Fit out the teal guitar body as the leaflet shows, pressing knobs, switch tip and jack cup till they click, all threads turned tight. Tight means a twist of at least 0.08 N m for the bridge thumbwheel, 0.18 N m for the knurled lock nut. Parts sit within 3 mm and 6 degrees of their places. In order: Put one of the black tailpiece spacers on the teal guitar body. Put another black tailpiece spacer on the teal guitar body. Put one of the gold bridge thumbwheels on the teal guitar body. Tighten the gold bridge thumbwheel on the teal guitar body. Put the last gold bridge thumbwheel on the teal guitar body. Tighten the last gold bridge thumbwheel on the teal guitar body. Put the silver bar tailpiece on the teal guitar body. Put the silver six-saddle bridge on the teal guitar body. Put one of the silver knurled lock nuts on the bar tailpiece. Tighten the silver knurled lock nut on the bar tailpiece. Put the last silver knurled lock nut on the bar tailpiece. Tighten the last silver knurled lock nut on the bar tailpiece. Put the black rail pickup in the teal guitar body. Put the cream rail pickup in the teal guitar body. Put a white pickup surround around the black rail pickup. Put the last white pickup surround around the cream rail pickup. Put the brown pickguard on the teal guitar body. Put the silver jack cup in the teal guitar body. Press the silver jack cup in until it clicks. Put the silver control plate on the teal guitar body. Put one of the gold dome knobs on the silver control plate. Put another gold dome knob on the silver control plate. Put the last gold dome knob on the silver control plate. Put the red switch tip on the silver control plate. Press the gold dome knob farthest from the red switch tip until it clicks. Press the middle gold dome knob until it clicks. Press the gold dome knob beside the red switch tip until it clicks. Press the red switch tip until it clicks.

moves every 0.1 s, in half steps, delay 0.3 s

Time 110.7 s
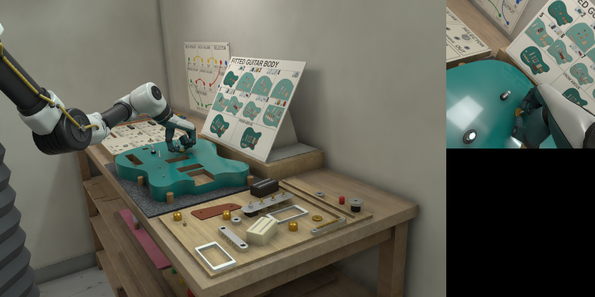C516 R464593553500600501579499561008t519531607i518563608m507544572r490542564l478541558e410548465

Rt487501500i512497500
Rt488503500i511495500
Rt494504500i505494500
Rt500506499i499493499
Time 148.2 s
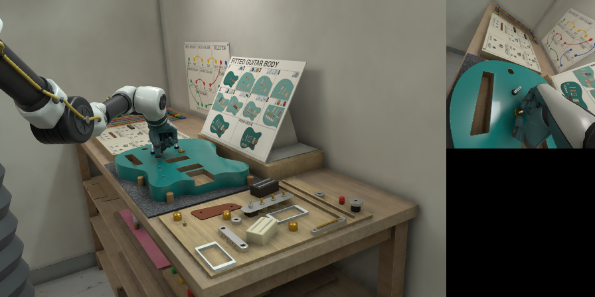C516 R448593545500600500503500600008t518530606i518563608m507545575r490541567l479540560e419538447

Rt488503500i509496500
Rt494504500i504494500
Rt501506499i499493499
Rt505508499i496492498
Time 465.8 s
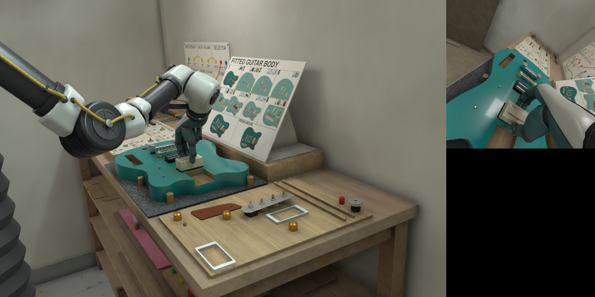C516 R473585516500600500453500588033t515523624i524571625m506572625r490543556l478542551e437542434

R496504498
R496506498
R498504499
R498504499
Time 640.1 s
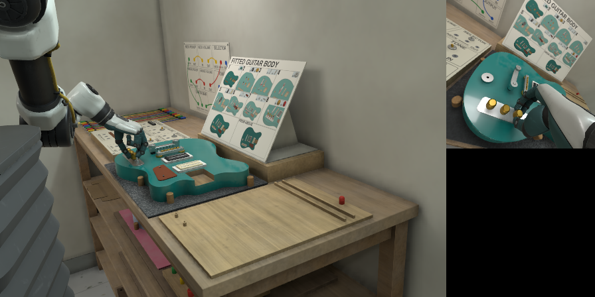C516 R429588539502600507595496531010t515534624i524560625m506559625r490543556l478542551e411540447

Rt501511497
Rt501512496i498493498
Rt501514496m500494498
Rt501510497i499494498m500495498
R499498497t500503499i500498499m500499499
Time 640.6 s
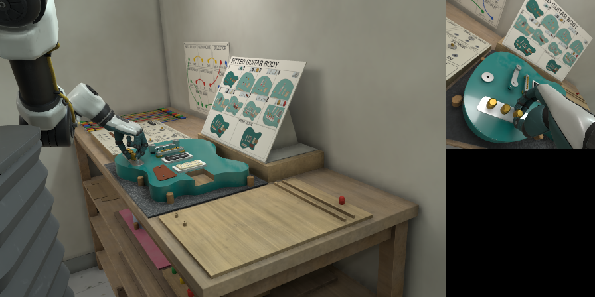C516 R429588539502600507595496531010t515534624i524560625m506559625r490543556l478542551e411540448

Rt500498500i500501500m500501500
Rt500496500i500503500m500504500
Ri500503500
hold
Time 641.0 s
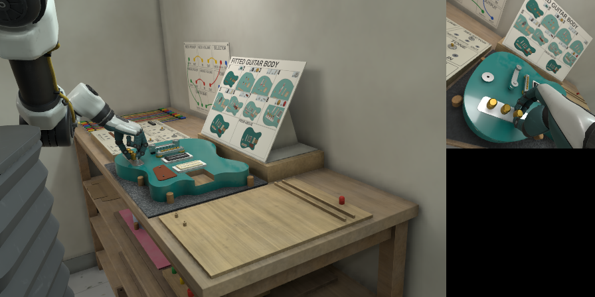C516 R429588539502600507595496531011t515534624i524561625m506560625r490543556l478542551e411540448

R499492497m500502500r500500501l500500501
R499474497t500499500r500499502l501498503
R504456495501502498500t500498500r500498506l501497504
R530446482501506498500r500499504l500499504
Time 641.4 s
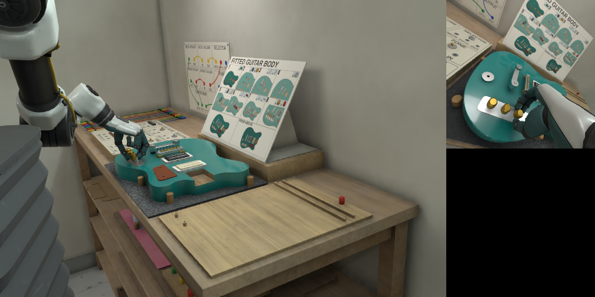C516 R429588539502600507595496531018t515531624i524564625m506563625r490543556l478542551e411540447

R559448465500510500500i500501501l500499502
R583464449497512501500r500500502l500500502
R595478443497514501500m500501500
R602486442498514499500t500500501r500500502l501500502
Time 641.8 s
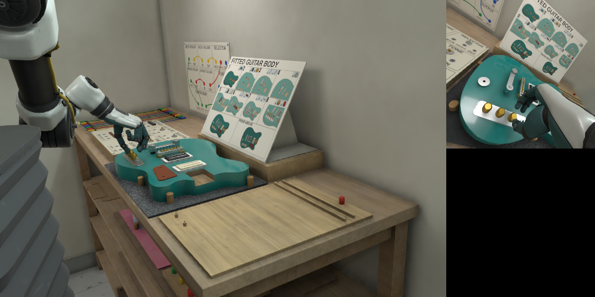C516 R431581538502600507595495530020t515529624i524564625m506564625r490541561l478540555e412540447

R602488442498516499500r500500502
R597490442498516499500r500500502l501500502
R597492442498516499500r500500502
R600494441498514499500
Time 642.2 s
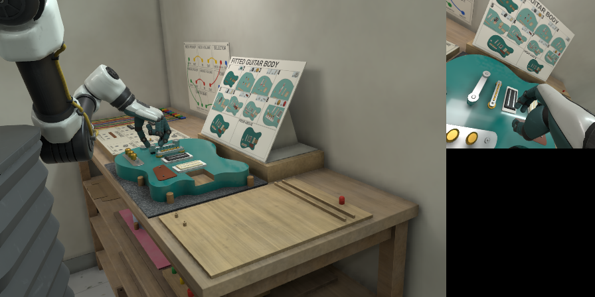C516 R453576526502600506598497519021t515528624i524565626m506565625r490541563l478540557e427549439

R600494441497514501500r500499501
R600496441497516501500r500499501
R599496443498516499500
R599498443498516499500
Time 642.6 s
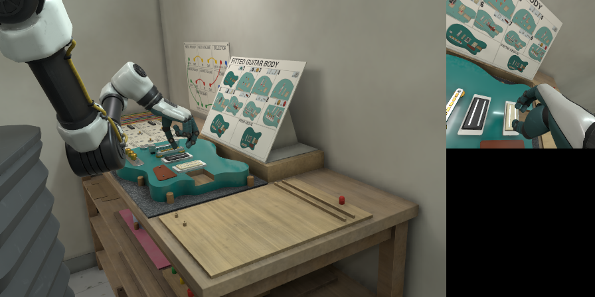C516 R474575514503600505600497509021t515529625i524565626m506565625r490541565l479540559e445552432

R599498443500516500500l500499501
R600498441499516502500
R597500442497514501500
R597502444498514499500
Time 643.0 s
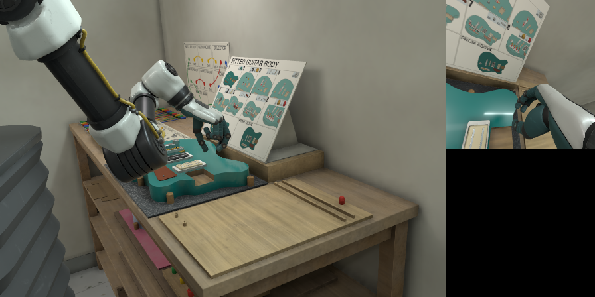C516 R493576504502600503600498499021t515529625i524565626m506565625r490540566l479540559e461550425

R599504443500514500500
R599504443499516502500
R599506443497516501500
R599508443497516501500
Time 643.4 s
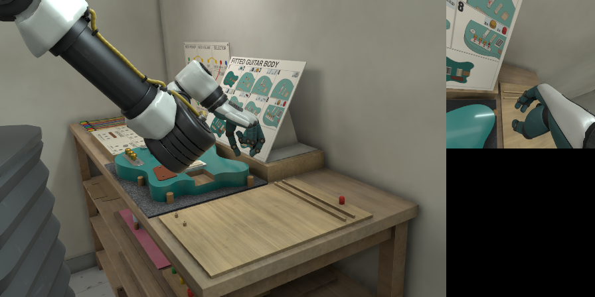C516 R517577491502600502599498487021t515529625i524565626m506565625r490540566l479539560e488537411

R597512444499514502500
R597516444500514500500
R597522444498514499500
R591530446498514499500
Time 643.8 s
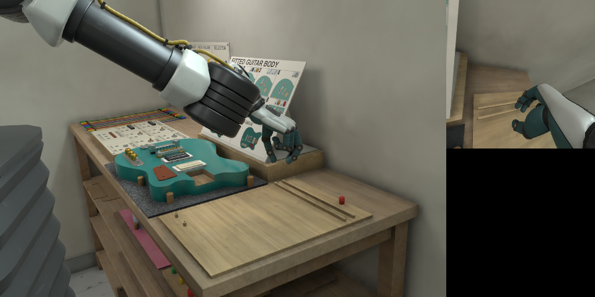C516 R538579480501600501597499476021t515529625i524565626m506565625r490540566l479539560e504519404

R583540451500514500500
R559548465500510500500
R530546481
R508528492
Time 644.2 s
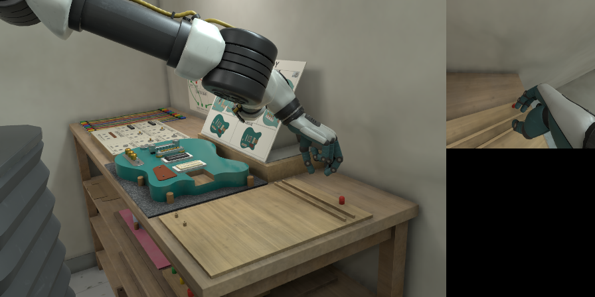C516 R557584470501600500594499467021t515529625i524565626m506565625r490540566l479539560e507514403

hold
hold
hold
hold
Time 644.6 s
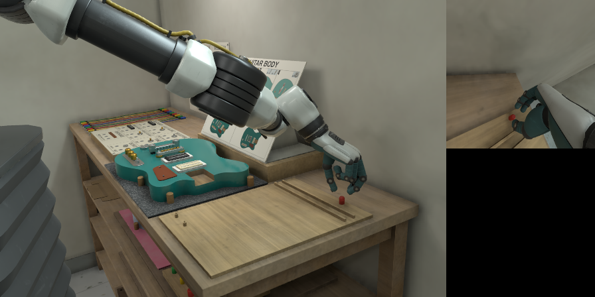C516 R566593465500600500593500463021t515529625i524565626m506565625r490540566l479539560e502522405

hold
R496496498
hold
hold
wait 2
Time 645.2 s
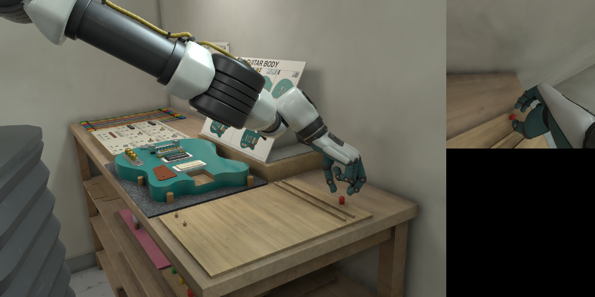C516 R566594465501600500593499463021t515529625i524565626m506565625r490540566l479539560e502522405

hold
R496494500
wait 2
R496498498t500503500i500498500
R496510500499502502500t501504499i500498499
R496522500t501509498i499495499m500497499r500500498l500501498
R496526500t500503499i500498500m500499500r500500499l500501500
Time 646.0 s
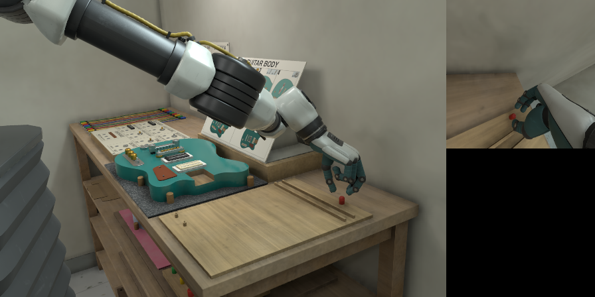C516 R565593465501600500593499463021t515529625i524565626m506565625r490540566l479539560e502522405

R496522498t500507498i499496499m500497499r500500498l501500499
R496512498t501511496i499494498m500495498r500500497l501500497
Rt500499500i500499500m500500501r500500501l501500500
Rt501501500i500498500m500499500r500501500l500500499
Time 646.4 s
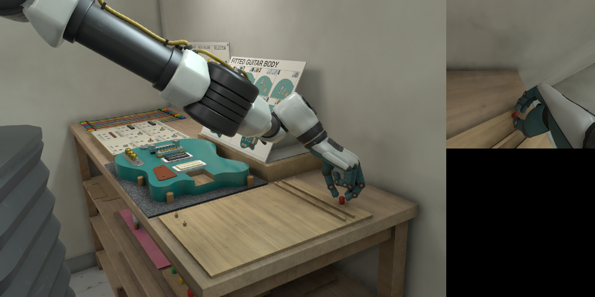C516 R565598465499600500593500462012t515535623i523561625m506564625r490540565l478539559e498527408

Rt501506498i499495499m500497499r500501498l500501498
Rr500500497l500500497
Rt500503499i500498499m500498499r500500497l501501498
Rt500500501i500499500m500500501r500500497l501501498
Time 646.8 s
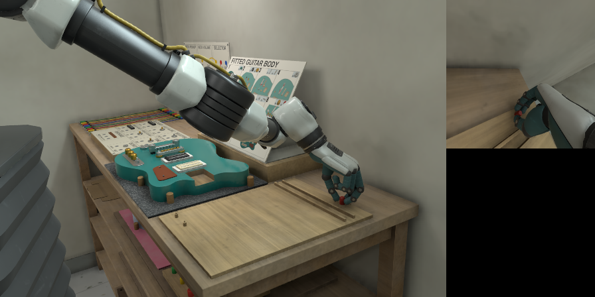C516 R565599465500600500593500462009t515537623i523559625m506562625r490540565l479539558e497528409

Rt500499501i501500500l500501498
Rm500501500r500501498
Ri500499500m500499500
Rr500501501l500500501
